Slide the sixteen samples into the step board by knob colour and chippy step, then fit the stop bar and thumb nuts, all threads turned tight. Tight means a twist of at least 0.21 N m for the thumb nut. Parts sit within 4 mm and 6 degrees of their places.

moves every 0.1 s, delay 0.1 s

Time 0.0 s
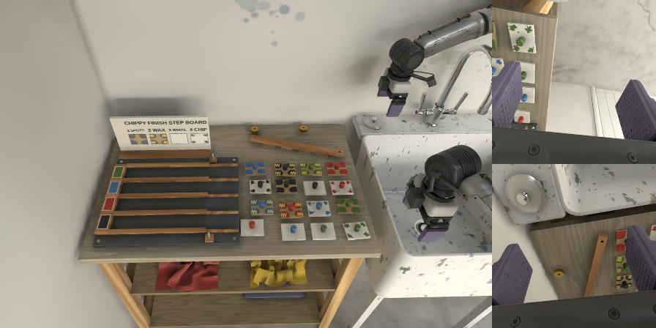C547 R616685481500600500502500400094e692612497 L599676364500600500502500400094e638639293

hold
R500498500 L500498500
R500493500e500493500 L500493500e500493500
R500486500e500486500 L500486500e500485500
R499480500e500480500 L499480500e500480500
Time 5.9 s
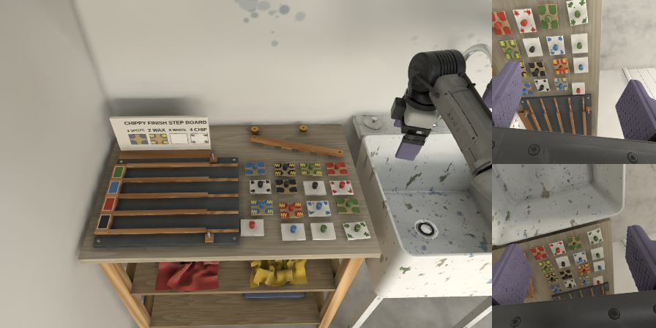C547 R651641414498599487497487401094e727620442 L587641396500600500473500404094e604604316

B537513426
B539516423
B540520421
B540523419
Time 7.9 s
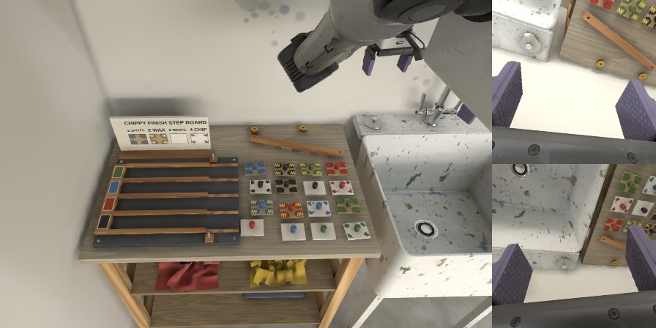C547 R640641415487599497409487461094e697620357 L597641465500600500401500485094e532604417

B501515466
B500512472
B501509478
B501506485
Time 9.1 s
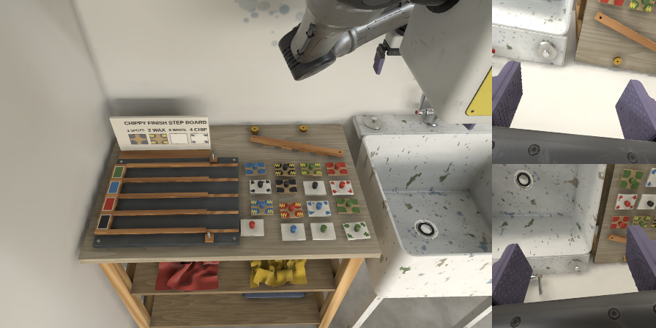C547 R640641409487599498404487474094e688620344 L604642465500600500400500498094e533604426

R500517500e500518500 L500517500e500518500
R500521500e500520500 L500521500e500520500
R500526500e501520498 L500526500e500522499
R500525500e501520498 L500526500e500522499
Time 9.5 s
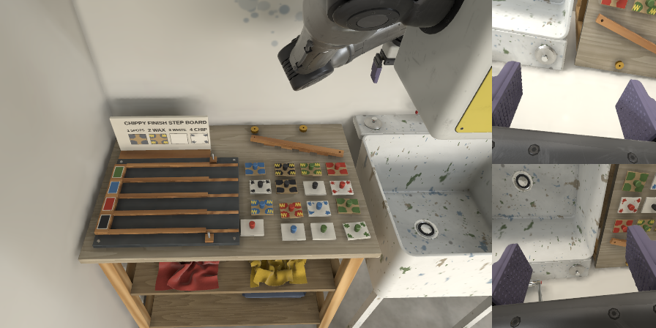C547 R640650409487599498404487474094e688627344 L604650465500600500400500498094e533611426

R500522500e500520499 L500522499e500521499
R500520500e500520500 L500519500e500520500
R500518500e500520501 L500518500e500520500
R500519500e500520500 L500519500e500520500
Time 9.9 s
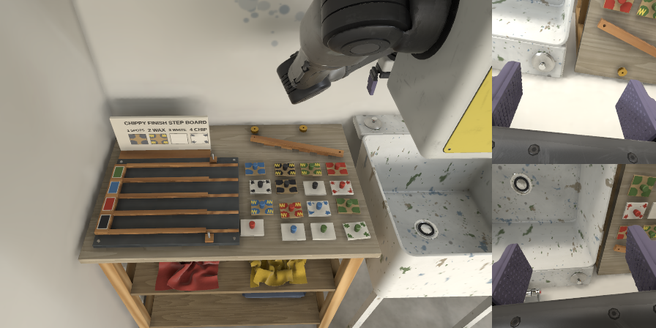C547 R639660409487599498404487474094e688636344 L604660465500600500400500498094e533620425

R500520500e500520500 L500520500e500520500
R500521500e500521500 L500521500e500520500
R500520500e500521500 L500520500e500520500
R500519500e500521501 L500519500e500520500
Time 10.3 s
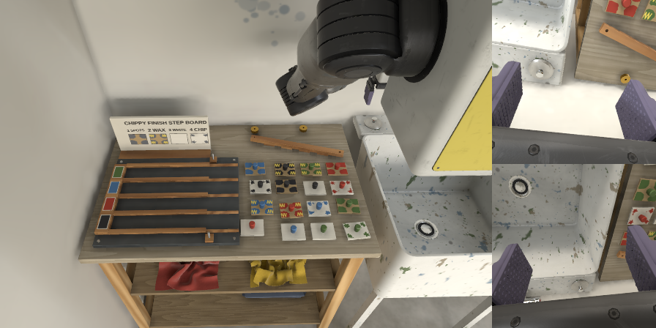C547 R640669409487599498404487474094e688645344 L604669465500600500400500498094e533629425

R500519500e500521501 L500519500e500520500
R500520500e500521500 L500521500e500520500
R500520500e500520500 L500521500e500520500
R500519500e500520500 L500519500e500520500
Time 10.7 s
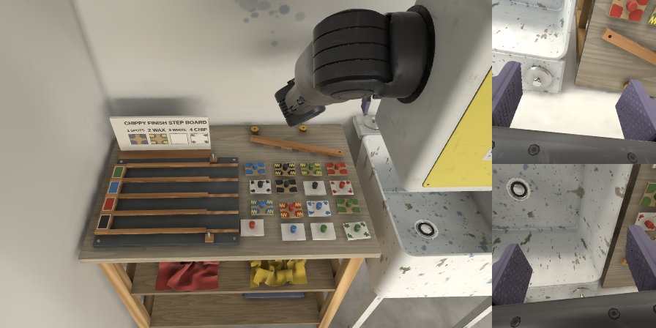C547 R640677409487599498404487474094e688654344 L604678465500600500400500498094e533638425

R500516500e499521502 L500515500e500519501
R500510501e499517502 L500510500e500515502
hold
hold
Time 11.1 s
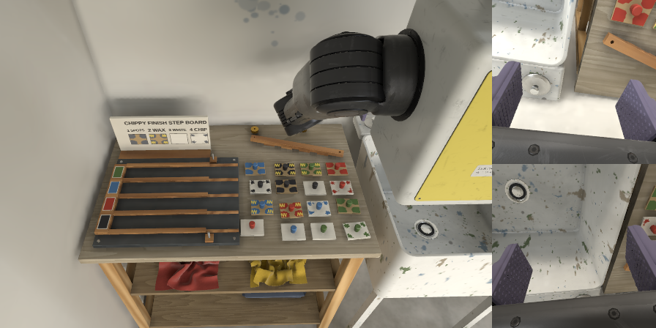C547 R640683409487599498404487474094e688662344 L604684465500600500400500498094e533646426

hold
hold
R500501499
L499501499500499500466
L492504496500496500500
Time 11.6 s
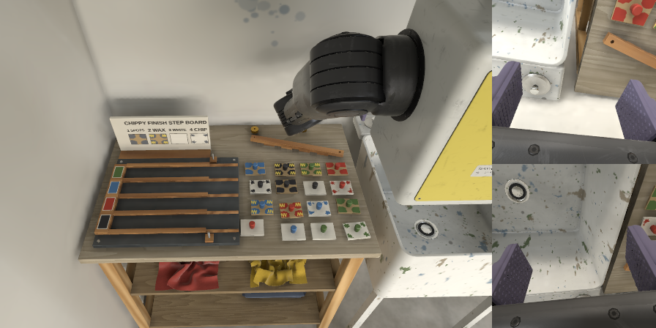C547 R640683409487599498404487474094e688662344 L604683465500600500400500498094e533646426

L484509493500493500500
L475514489500489500500
L469517486500485500500
L464520483500483500500
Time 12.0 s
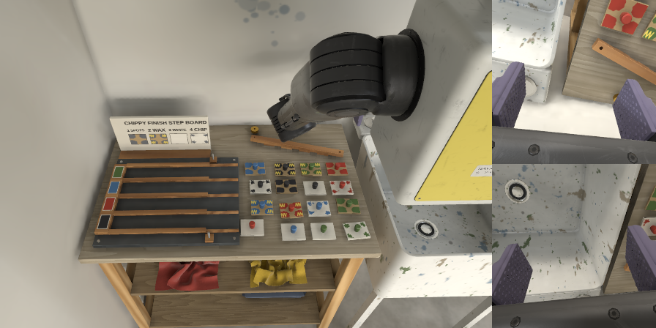C547 R640683409487599498404487474094e688662344 L597687462500600500401500488083e527649421

L462521482500482500500
L461521482500482500500
L461520483500482500500
L462521483500482500500e469506471
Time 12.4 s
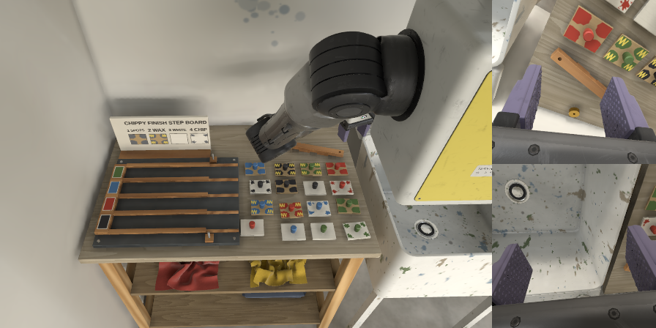C547 R640683409487599498404487474094e688662344 L581695454500600500408500462060e513655409

L462521482500482500500e470504471
L462520482500482500500e472503469
L462520482500482500500e474501469
L462521483500482500500
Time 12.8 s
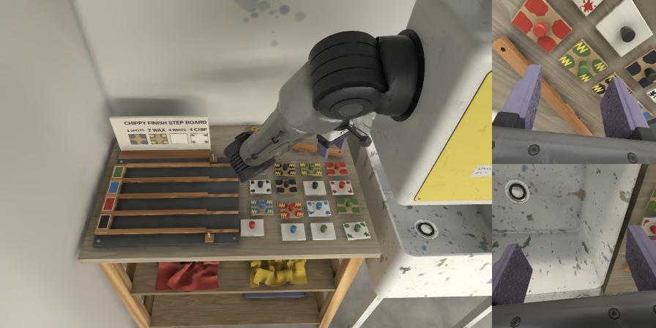C547 R640683409487599498404487474094e688662344 L564704447500600500422501438060e500658396

L462521483500482500500
L462520482500482500500
L463519483500482501500
L467517485500484501500
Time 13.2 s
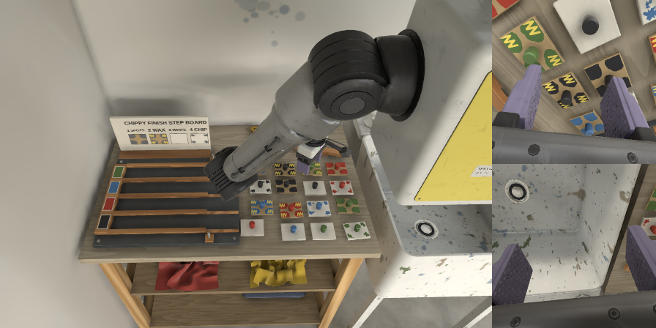C547 R640683409487599498404487474094e688662344 L548713439501600500442501419060e490657382

L473515488500488500500
L482510492500492500500
L489506495500495500500
hold
